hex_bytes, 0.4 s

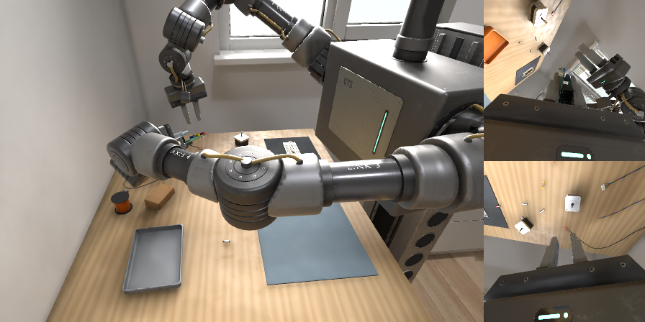R -156 403 814, 9 97 21, -90 17 -40, 23. L -155 394 668, 33 24 91, -35 -87 36, 17. Base. Camera 1367, 0 57 82, 100 0 0

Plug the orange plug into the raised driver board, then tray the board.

62E71BBD954865935CC9B800800800800800800FF9800800800
